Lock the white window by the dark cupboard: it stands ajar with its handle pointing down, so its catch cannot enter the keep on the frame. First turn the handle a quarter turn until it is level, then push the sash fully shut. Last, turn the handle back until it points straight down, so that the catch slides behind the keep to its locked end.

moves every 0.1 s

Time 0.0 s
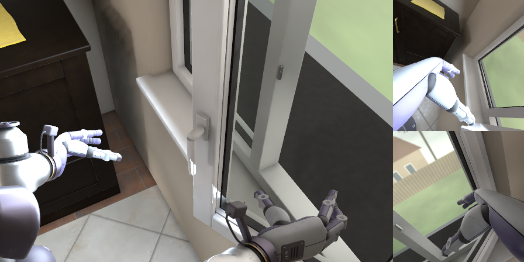C549 R543659350513545588599495488105t516488636i528615637m506616638r482616634 L446688405582544536553464423105t517512636i528385637m505384638r482384634

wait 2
Lr501510502
Lr504541499
Lr506569479
Lr505568459
Lr503541464
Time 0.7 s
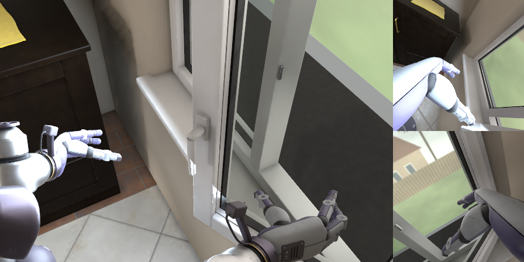C549 R543659350513545588599495488105t516488636i528615637m506616638r482616634 L446688405582545536553464423105t517512636i528385637m505384638r488452616

hold
Lr500505490
Lr500503491
R502500498 L506500497502500499500t500494501i499506501m500506500
R505500495 L514499493505499496500t500489501i499511501m500512500
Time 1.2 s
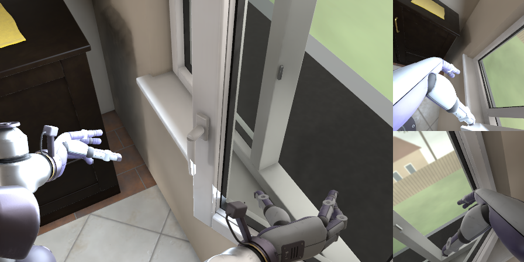C549 R543659350513545588599495488105t516488636i528615637m505616638r482616634 L446688405582544536553464423105t517512636i528385637m506385638r489469590

R508500491 L522498488509499494500t500488501i499512500m500512500
R509500489 L526497485511499493500t500488500i499510500m500512500
R511500488 L529498483513499492500t500489500i499510500m500512500
R511500488 L529498483514499491500t500489500i499511500m500512500
R512500486 L529498482515500490500t500490500i499510500m500510500
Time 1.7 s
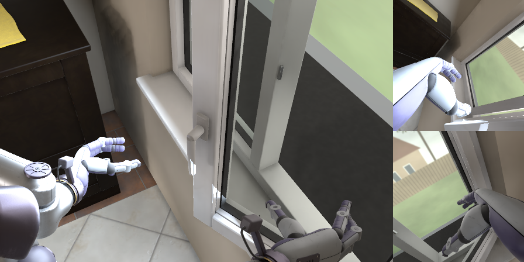C549 R549659344513545588599495488105t516488636i528615637m506616638r482616634 L461686397586524545551474418070t517492637i526405638m505406638r489469588

R513499485 L527498482515501490500t500496500i500503500m500505500
R513499485 L526499483514501490500t500497500i500504500m500503500
R513500485 L526499483514502490500i500502500
R512500485 L524499483514502490500t500490499i500506499m500506499r500501496
R512500486 L522499484513503490500t500499500i500501500m500501500r500500499
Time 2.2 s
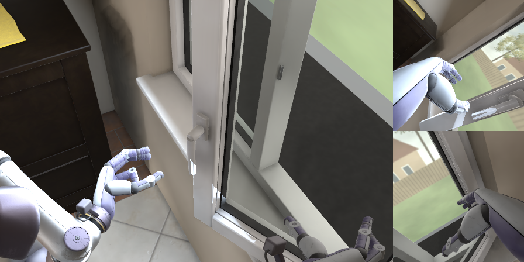C549 R555659336513545588599495488105t516488636i528615637m505616638r482616634 L475684388589496546545488412055t517484637i526412638m505413638r489470587

R512500486 L522499485513503491500t500501500m500499500r500500501
R510500489 L518499488511503492500
R510500489 L514499490508503493500t500501500
R508499491 L510500493506503495500
R505500493 L506500495
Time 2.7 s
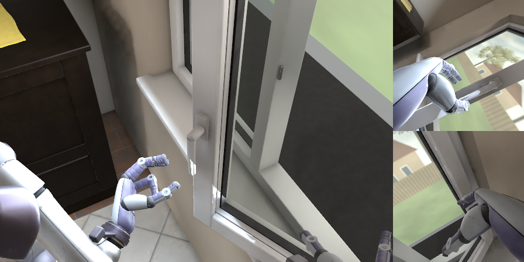C549 R561659330513545588599495488105t516488636i528615637m506616638r482616634 L485683381589475538539499408056t517485637i526412638m505412638r489470588

R503500497 L503500498501501499500
hold
R500500501
Lt500499500i500501500m500501500
L506498503t500494500i499507500m500506500
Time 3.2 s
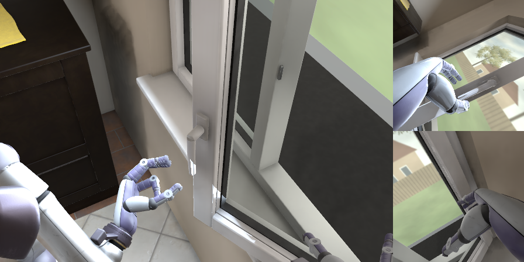C549 R562659329513545588599495488105t516488636i528615637m506616638r482616634 L485683381589474537539500408056t517485637i526412638m506412638r489470588

L516496506t500488500i499512500m500512500
L524495509t500488500i499513500m500512500
L526494510500499500500t500489500i499513500m500512500
L523494509t500490500i499507500m500505500
L518495507t500497500i500505500m500505500
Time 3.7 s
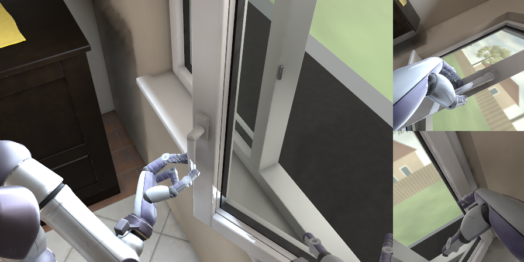C549 R562659329513545588599495488105t516488636i528615637m506616638r482616634 L497680385589474538540500408023t517469637i524430638m505428638r489470588

L511496505t500496500m500504500
L507498502t500498499i500503499m500503499r500500499
L504499501t500491497i500505498m500504498r500501496
L503500501t500499500i500500499m500501500r500499500
L502500501m500500501r500499501
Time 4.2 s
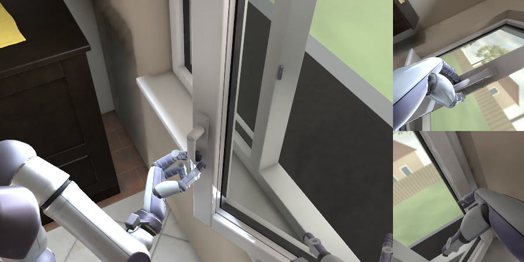C549 R562659329513545588599495488105t516488636i528615637m506616638r482616634 L501679387589474538540500408011t517462635i524435637m505433637r489470586

L502499500i500497501
L502499499499500499500r500500501
L504500498497500496500
L507500495495500492500
L512499492492501490500
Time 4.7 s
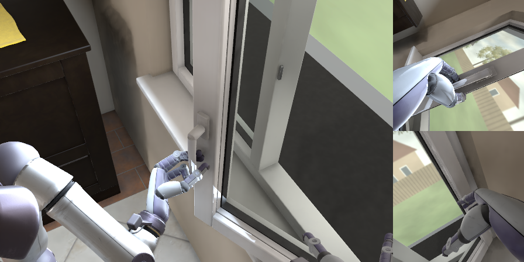C549 R562659329513545588599495488105t516488636i528615637m506616638r482616634 L502679386587471540540494408017t517465637i524431638m505432638r489469588

L515496490490501487500
L519494486490501485500i499506499
L521491484489501484500i499508498
L520489485488501483500i499510498m500503499r500502500
L518488487489501483500i499512497
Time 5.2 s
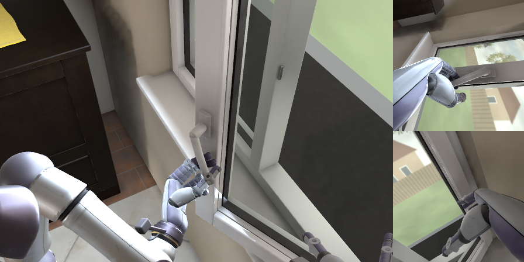C549 R561659329513545588599495488105t516488636i528615637m505616638r482616634 L508677382579460546536469412022t517465637i525424639m506429639r489469588

L515487488490500483500i499514497m500504498
L513486489489501483500i499516496m500505498
L513485490489501483500i499517496
L512484491489501484500i498518495m500505498
L511483492489501484500i498518495
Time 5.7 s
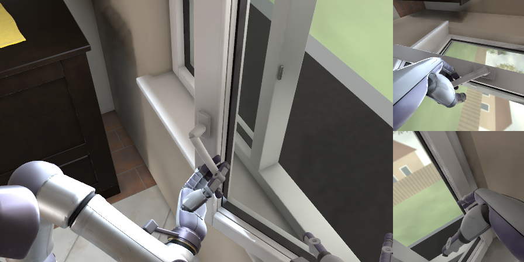C549 R562659329513545588599495488105t516488636i528615637m506616638r482616634 L513671378564449557521440423020t517465637i524426639m506431638r489470588

L510482493489500484500i498519495
L509481493490500483500i498519495r500499501
L508480494490500483500i498520494r500499502
L506480495489500483500i498521494r500498502
L505479496489500483500i498521493r500498503
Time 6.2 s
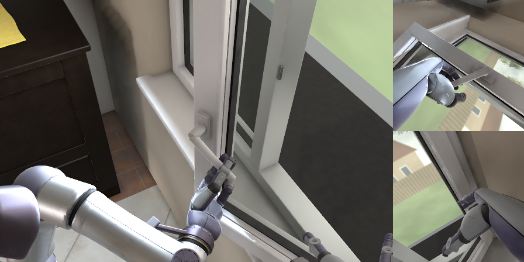C549 R562659329513545588599495488105t516488636i528615637m505616638r482616634 L515664376549447569502421438019t517465637i524428639m506432637r489470587

L504478497490500483500i498522493m500503499
L503479498490500484500i498522492r500498504
L502478499489500484500i498523492
L501478500490499484500m500502500r500498504
L500480501491499485500i498523492r500498504
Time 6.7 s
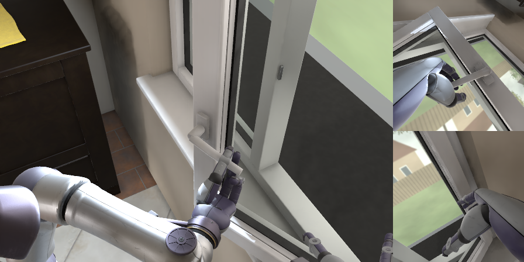C549 R562659329513545588599495488105t516488636i528615637m505616638r482616634 L516657375535450580478413455017t517465637i524430638m505434637r489470587

L499483502492499488500i498523492r500498504
L498486502494499491500
L498489502497499494500i498523492m500500499r500499504
L498492502499499497500m500499500
hold
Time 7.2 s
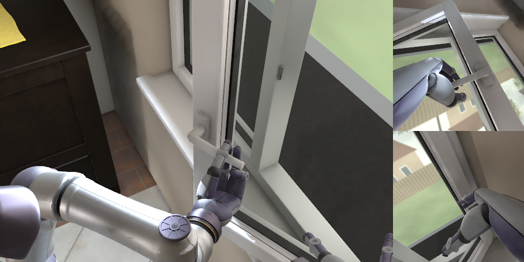C549 R562659329513545588599495488105t516488636i528615637m505616638r482616634 L515654375528454584465413464017t517465637i524430638m506433637r489468589

Li498524491
hold
L501495505500499500500r500501502
L504499509500500502500i498525490m500499500
L507503514500501504500r500500502
L510505518499503505500r500499503
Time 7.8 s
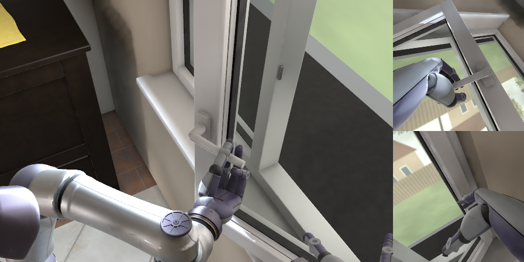C549 R562659329513545588599495488105t516488636i528615637m506616638r482616634 L517655377531454583467413464013t517465637i523438636m506432638r489470587

L514505522497505506500i499516493
L518505526496506507500i499511495r500498505
L520504527495507507500i500505498
L522503526494508507500i500501500
L522502524494508507500i500498501r500498506
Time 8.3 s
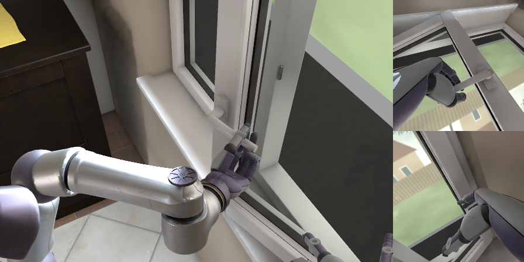C549 R562659329513545588599495488105t516488636i528615637m506616638r482616634 L526657390547463580472408473009t517465637i523446633m505432638r489470587

L522503523494508507500i500496502
L520502520495507506500i500494502
L519502517495507505500i501493502
L518502515496507505500i501493502r500499501
L516502514497506505500i501493502r500500499
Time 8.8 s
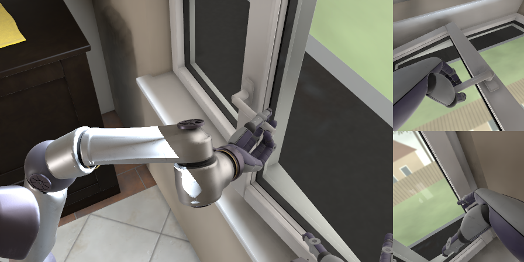C549 R562659329513545588599495488105t516488636i528615637m506616638r482616634 L537657400560475576479403485014t517465637i523437636m505432638r489468592

L515501512497505504500r500500498
L514501511497505503500r500501497
L512501509498505503500r500501497
L510500508499504503500i500499500
L509500507499503503500
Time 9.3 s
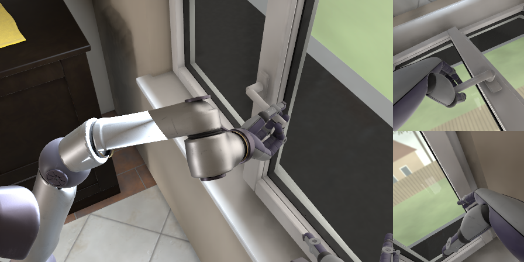C549 R562659329513545588599495488105t516488636i528615637m505616638r482616634 L544658405568483571485402491016t517465637i524432638m505432638r489469588

L508500506499503502500
L507500505499502501500r500500501
L506500504499502501500
L505500503499502501500
L504500503499501501500r500500501
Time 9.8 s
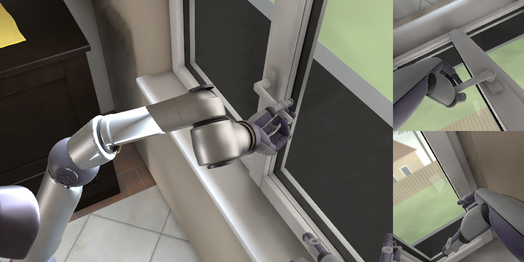C549 R562659329513545588599495488105t516488636i528615637m506616638r482616634 L548658407572486568487401493016t517465637i524432638m505432638r489469588

L505500503r500500501
L505500503
Lr500500503
L503499502
L503499502r500499505
Lr500499506
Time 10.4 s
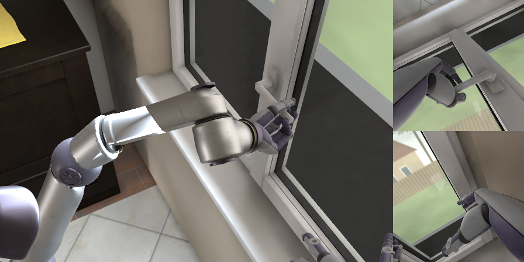C549 R561659329513545588599495488105t516488636i528615637m505616638r482616634 L549658408573486567488401493016t517465637i524432638m505432638r489470585

hold
L503501502502499501500r500499507
L503505503505499503500
L503511504509499505500r500498508
L502516505512499507500r500498507
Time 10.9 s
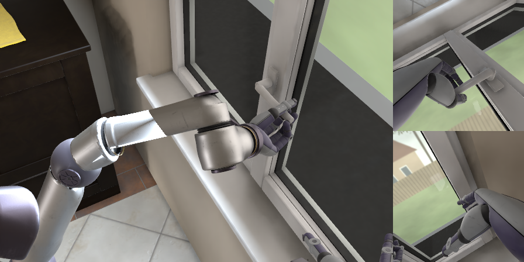C549 R561659329513545588599495488105t516488636i528615637m506616638r482616634 L549660408574483565492402483022t517471638i524432638m505432638r489470588

L501522507514499508500t500496499
L501528509516499509500t499490498
L499530510517499510500t499482498
L498527511517499510500t500477497
L497524513517498510500t500473496r500499502
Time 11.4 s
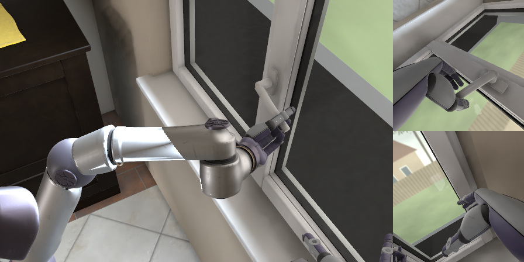C549 R561658329513545588599495488105t516488636i528615637m506616638r482616634 L548669411577476559507411455034t516482638i524432638m505432638r489469591

L496522513517498510500t500469495
L495519514517499509500t501466494r500500501
L494517514517499509500t501465493r500500501
L492516515516499509500t501465492r500500501
L491515516517499509500t501466491
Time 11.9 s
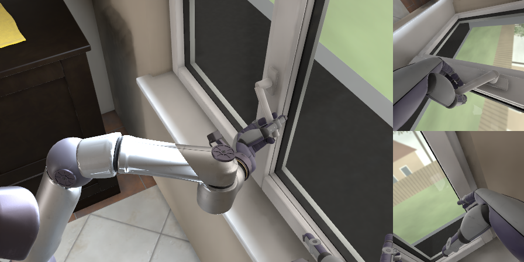C549 R562659329513545588599495488105t516488636i528615637m506616638r482616634 L546675415581473552520429432021t516470638i524432638m505432638r489469589

L489513517517499509500t501470491r500500502
L488511517517499508500t502472491
L487509517517499508500
L487507518517499508500t502474492r500501503
L487506519517499507500t501491498i500501500m500499501r500501500
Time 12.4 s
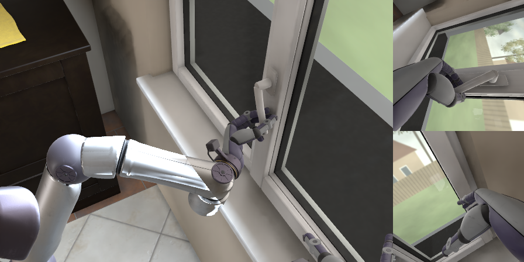C549 R562659329513545588599495488105t516488636i528615637m505616638r482616634 L542678421586472543531462413014t516464637i524432638m505434636r489469587

L487504519517500507500t502493498i500503499m500501500r500501496
L487503520517500508500t502494498r500501495
L487501519517500508500t502491498
L488500518516501507500t502485497i500502500r500501495
L488499517515501506500t502478495i500504499m500502499r500501495
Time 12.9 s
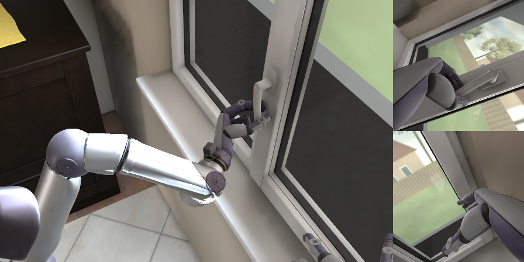C549 R562659329513545588599495488105t516488636i528615637m506616638r482616634 L538679428590474535535494406023t516475638i524436637m505437636r489471581

L489498515512500505500t503472493i500506498m500504498r500501495
L490498513509500504500t502472493r500501495
L491498510506501502500t503473493i500504499m500504499r500501495
Lm500502499r500500495
Lt502477494i500501500r500500496
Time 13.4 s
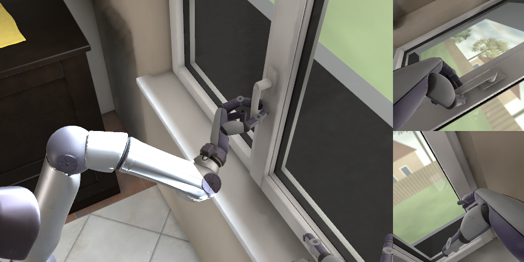C549 R562659329513545588599495488105t516488636i528615637m505616638r482616634 L537679430592476532535507406011t516469637i523442635m506442634r489472572

Lt502479494i500499500m500499500r500500497
Lt500497500i501488503m500489504r500500502
L495499503499500499500t500503500i502483503m500483504r500498512
L500499495497500498500t500508500i502481502m500481503
L504500488496501498500t501511499i502482501m500478502r500498510
L506501487496502498500t501517499i502483500m500478501r500499507
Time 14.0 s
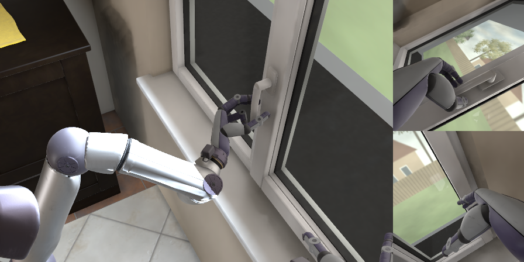C549 R562659329513545588599495488105t516488636i528615637m505616638r482616634 L537679429591475534536504407036t516476637i525423638m506423637r489470582

R500500500 L504501490i501486500r500499505
L501500494499501499500t500507500i501491500
L498500496m500498500r500499503
L496501497r500500502
R500500500 L491502496r500500501
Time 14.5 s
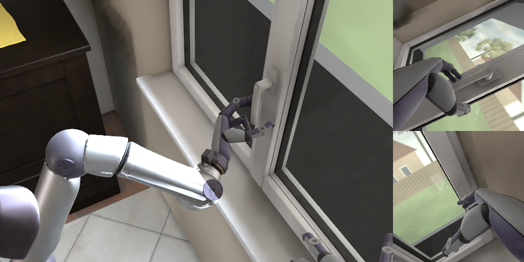C549 R562659329513545588599495488105t516488636i528615637m505616638r482616634 L537679425591474533534500406069t516492637i526406638m506405638r489469589

L486504494r500500499
L478506492r500500499
L471508490
L464509488
L461511486
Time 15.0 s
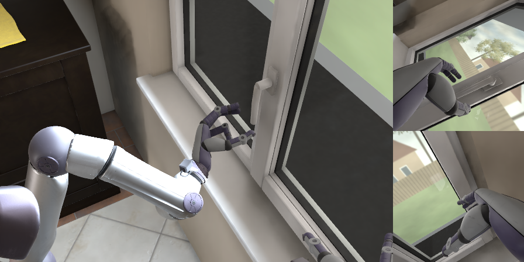C549 R562659329513545588599495488105t516488636i528615637m505616638r482616634 L524683420591474533534500406069t516492637i526406638m505405638r489469588

L461511486
L465509488
L473507491
L481505493
L490504497
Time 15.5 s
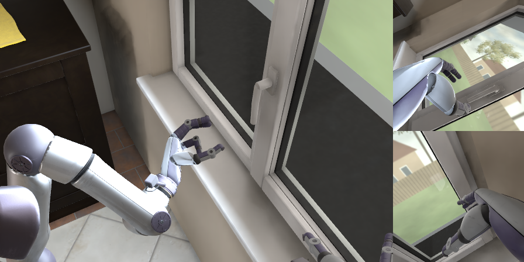C549 R562659329513545588599495488105t516488636i528615637m505616638r482616634 L508688413591474533534500406069t516492637i526406638m506405638r489469588

L496501499
hold
hold
hold
hold
